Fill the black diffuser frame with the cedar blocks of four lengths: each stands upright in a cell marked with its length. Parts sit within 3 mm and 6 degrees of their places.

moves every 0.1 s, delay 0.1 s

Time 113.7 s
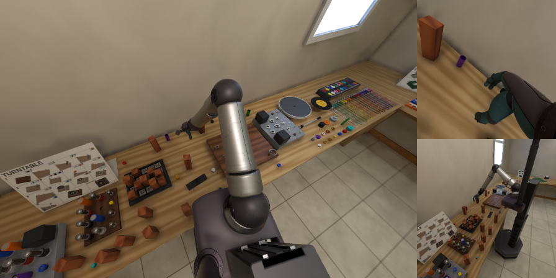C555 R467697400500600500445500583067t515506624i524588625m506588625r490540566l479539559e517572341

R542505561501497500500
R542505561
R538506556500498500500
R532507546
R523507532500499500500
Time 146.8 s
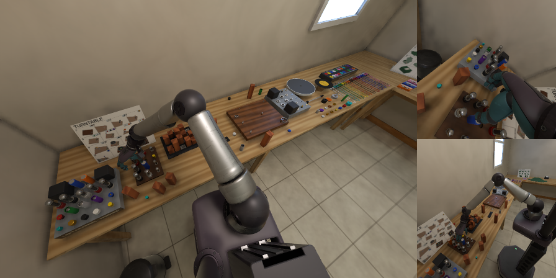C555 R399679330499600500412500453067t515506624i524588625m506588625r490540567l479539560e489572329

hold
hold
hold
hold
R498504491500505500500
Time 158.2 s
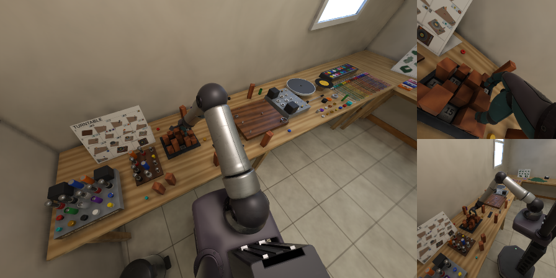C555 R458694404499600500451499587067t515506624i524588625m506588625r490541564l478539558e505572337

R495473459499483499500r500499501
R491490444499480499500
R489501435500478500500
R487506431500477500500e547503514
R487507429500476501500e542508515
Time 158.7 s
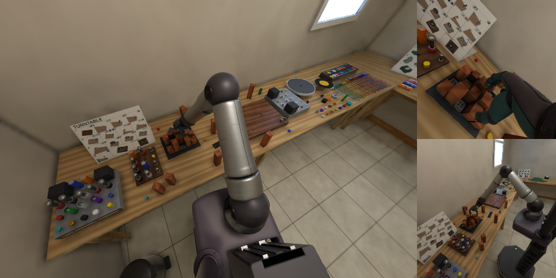C555 R455684389500600500432500574067t515506624i524588625m506588625r490540566l478539559e515562334

R487508428500475500500e532511513
R487509428500475500500e523512511
R487509428500476500500e515513510
R487509428500476500500e508513510
R487510428500477501500e501514509
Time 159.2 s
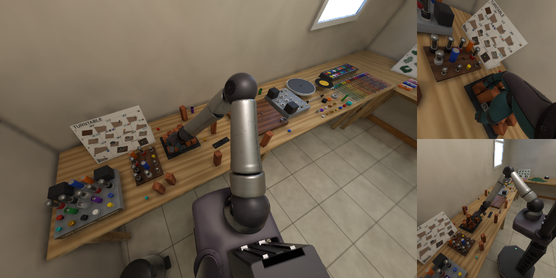C555 R450688360500600500412500547067t515506624i524588625m506588625r490540566l478539559e527566339

R487510428500478501500e495514509
R487510428499479500500e489515508
R489509434499482500500e486514507
R491507445500486500500e486513506
R494505460500490500500e487509504
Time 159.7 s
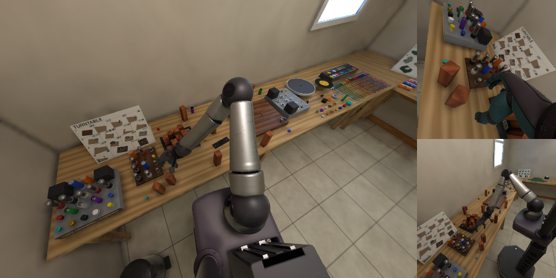C555 R444692332500600500402500519067t515506624i524588625m506588625r490540566l478539559e525571342

Re492506502
R499501489
hold
hold
hold
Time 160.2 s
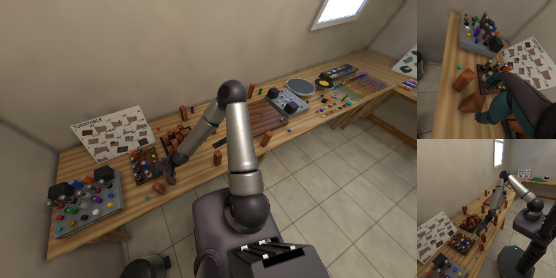C555 R442694322500600500401500510067t515506624i524588625m506588625r490540566l478539559e522574343

R501507498t500505500i500495500m501495500
R501515498
R501523498t500505500i500495500m500495500
R501525499t500505500i500495500m500495500
R502523498i500495500m500495500
R501517499t500504500i500495500m500495500
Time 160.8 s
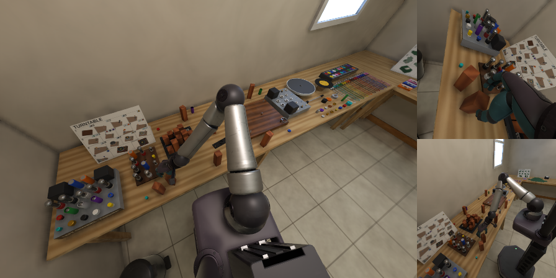C555 R442700322500600500401500510055t515512624i524581625m506582625r490540566l478539559e522581346

R501510499t500504500i500495500m500495500
Rt500504500i500495500m500495500
Rt500504500i500495500m500495500
Rt500504500i500495500m500495500
Rt500504500i500495500m500495500
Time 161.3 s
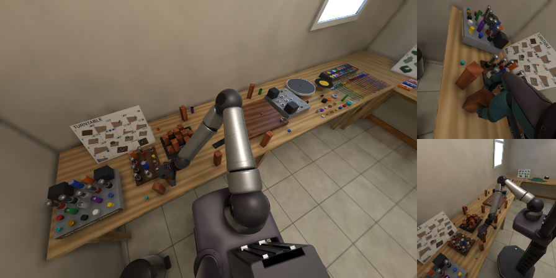C555 R442704322500600500401500510041t515518624i524573625m506574625r490540566l478539559e521586348

Rt500499500i500498500m500495500
Rt500504499m500499499
Rt500512498i499496499m500496498r500501498l501500498
Rt501519496i499492498m500494497r500500497
Rt501519496i499491498m499492497r500500497l501500497
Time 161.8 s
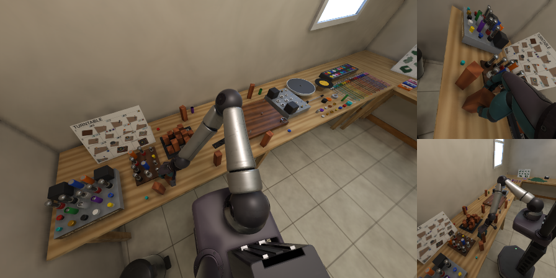C555 R442705322500600500401500510037t515519624i524571626m506571625r490540565l478539559e521586348

Rt502519496i499490498m499491497r500500497
Rr500500497l501500498
R502498499r500500497l500500498
R502490500r500500497l500500498
R502479501500501501500
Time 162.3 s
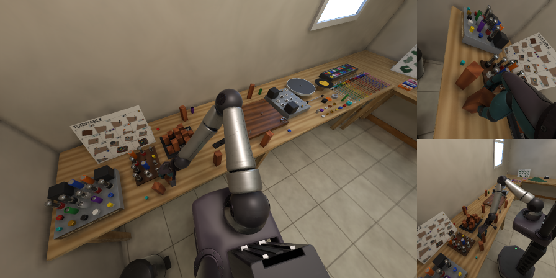C555 R442704322500600500401500510035t515520624i524570625m506570625r490540560l479540555e521586348

R503462505500504501500r500501497l500501498
R505450510500508500500
R509442520500511500500
R513442530500513500500r499501499l500501498
R516447541500514500500
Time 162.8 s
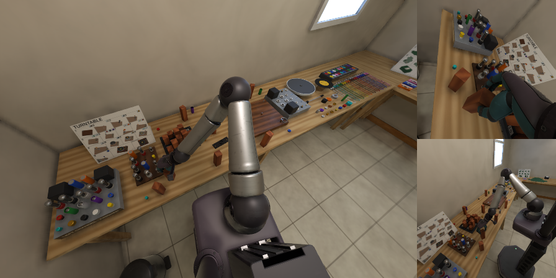C555 R444688326500600500402500519035t515520624i524570625m506570625r490541557l479541552e524570341

R519454549500515500500
R520461556500516500500r500502499
R521467560500516500500
R521473564500517500500
R520477565500517500500
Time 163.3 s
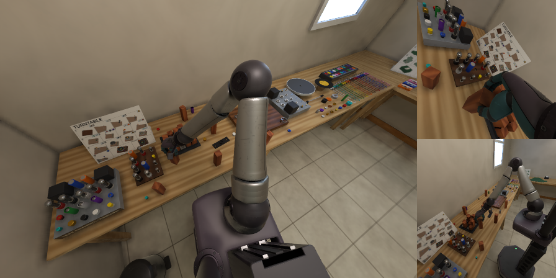C555 R451672347500600499408500539035t515520624i524570625m506570625r490543556l478541551e528551325

R518481567500517500500
R516484568500517501500
R514487569501518501500e472501495
R512490570501518500500e466505499
R509491570501517500500e461510502
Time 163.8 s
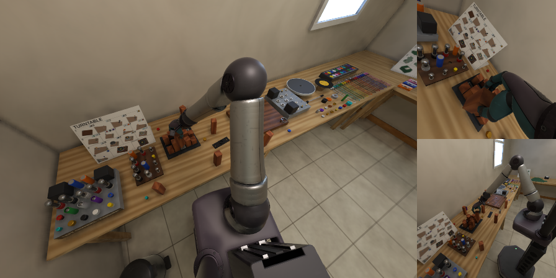C555 R457666374499600499420500560035t515520624i524570625m506570625r490543556l478541551e523547320

R506493571501517500500e460516506
R504495571501517500500e459522510
R502497571501517500500
R500500570501516500500
R499505569501515500500
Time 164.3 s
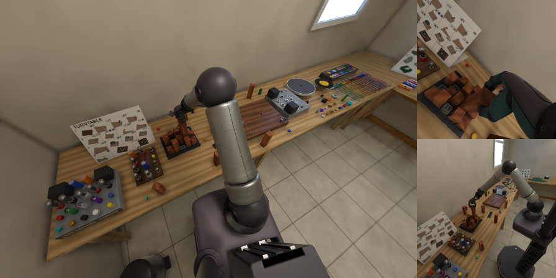C555 R459664403499600499436500577035t515520624i524570625m506570625r490543556l478541551e507553322

R498513566501514500500
R498521560501513500500
R498527544501510500500
R499529527501507500500
R500521513
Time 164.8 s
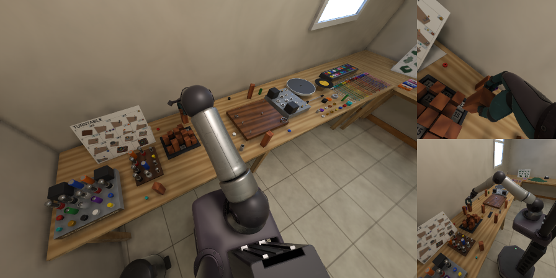C555 R458671427499600500451500587035t515520624i524570625m506570625r490543556l478541551e495571331

hold
R502504501
hold
hold
hold
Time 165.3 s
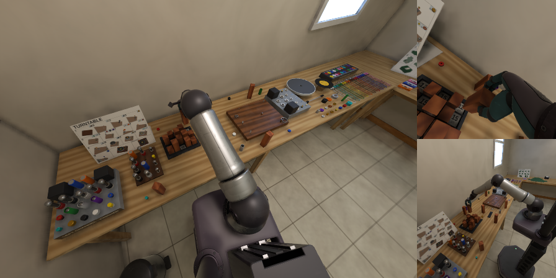C555 R457675429499600500453499588035t515520624i524570625m506570625r490543556l478541551e493577333

R500503499
R500509499499500501500
R500520499
R501530500
R501538499
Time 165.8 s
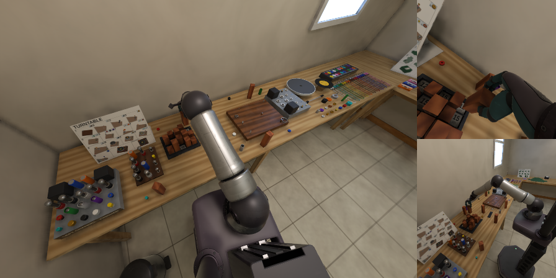C555 R457679429498600499453500588035t515520624i524570625m506570625r490543556l478541551e493578335

R501542499
R501537499
R501529499
R501517499
hold
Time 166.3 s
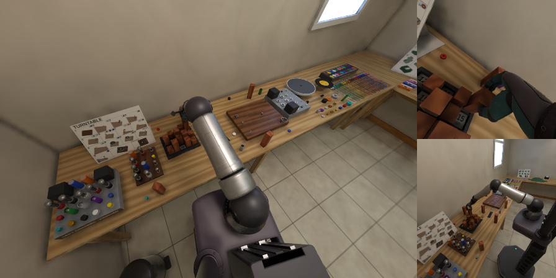C555 R457694429498600499453500588035t515520624i524570625m506570625r490543556l478541551e494587339

hold
hold
hold
R502502499
R502504500501500500500
R502508500t501519496i499490497m500492498
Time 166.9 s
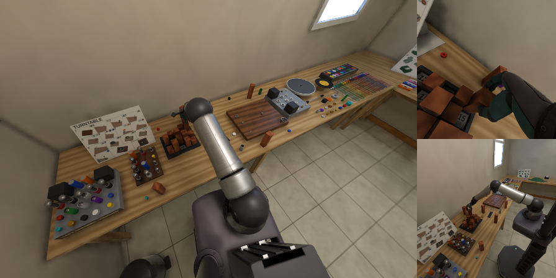C555 R457696429498600499453500588035t515520624i524570625m506570625r490543556l478541551e494589340

R502510500
R502513499
R501514499
R501510499
hold
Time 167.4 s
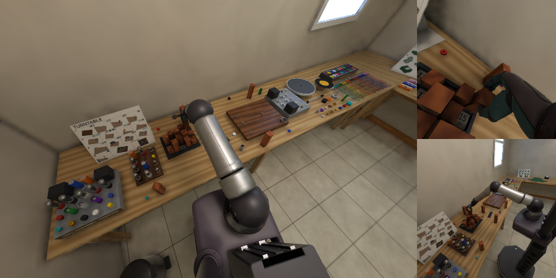C555 R457701429498600500453499588035t515520624i524570625m506570625r490543556l478541551e495592341

hold
R501500499
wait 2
Rt501510498i499495499m500496499
R501499499t500499500i500499500m500499500
Rt500498500i500502500m500502500
Rt500496500i500504500m500504500
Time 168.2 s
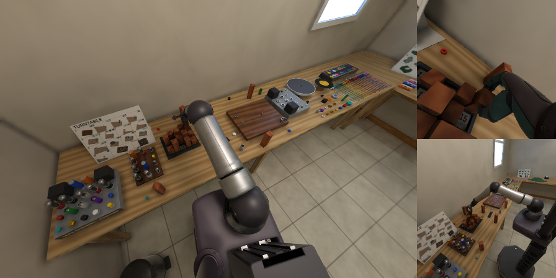C555 R457702429498600500453499588037t515518624i524570625m506570625r490543556l478541551e495593342

Rt500491500i500512500m500512500r500499502l500499501
R502498499t500487500i500516500m500516500r500497503l501498505
Rt500491500r500499505l500499504
Ri500506500m500506500r500499503l500499503
R501499499r500501504l501499504
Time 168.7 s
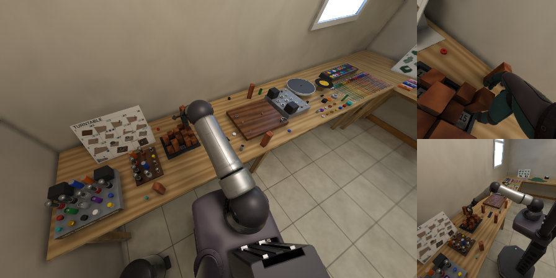C555 R457701429498600500453499588066t514506624i524587625m506587625r490541560l478540555e495593342

Rr500500504l501499504
R501494499e495499497
R501485499r500500502
R500471495500499500500l500500501
R498457488500497500500r500499501
